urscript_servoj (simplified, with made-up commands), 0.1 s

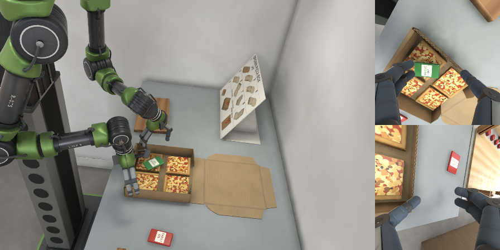R joints -21 -34 129 8 -86 91, 286 -205 922, 30 -46 -84, 21 -83 52, 63, tips 0 -41 138, 12 40 140, -12 40 140. L joints -48 -14 115 -40 -95 -100, 330 49 917, 1 0 -100, 79 61 0, 90, tips 0 54 145, 12 -53 147, -12 -52 147. Torso joints 746. Base. Camera 442 -905 1828, 1 77 -64, 99 7 9
right: servoj([-0.3680, -0.5954, 2.2456, 0.1360, -1.4962, 1.5842])
right: rq_move(127)
right: set_thumb([0.000, -0.041, 0.138])
right: set_index([0.012, 0.040, 0.140])
right: set_middle([-0.012, 0.040, 0.140])
left: servoj([-0.8388, -0.2475, 1.9999, -0.7001, -1.6552, -1.7430])
left: rq_move(73)
left: set_thumb([0.000, 0.054, 0.145])
left: set_index([0.012, -0.053, 0.147])
left: set_middle([-0.012, -0.052, 0.147])
set_torso([0.746])
set_base([0.000, 0.000, 0.0000])

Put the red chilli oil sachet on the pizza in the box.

right: servoj([-0.2258, -0.4967, 2.2011, 0.1333, -1.4371, 1.8794])
right: rq_move(120)
right: set_thumb([0.000, -0.043, 0.141])
right: set_index([0.012, 0.041, 0.143])
right: set_middle([-0.012, 0.042, 0.143])
left: servoj([-0.8359, -0.2456, 1.9992, -0.6979, -1.6564, -1.7499])
left: rq_move(71)
left: set_thumb([0.000, 0.055, 0.145])
left: set_index([0.012, -0.053, 0.146])
left: set_middle([-0.012, -0.053, 0.147])
set_base([0.000, 0.000, 0.0001])
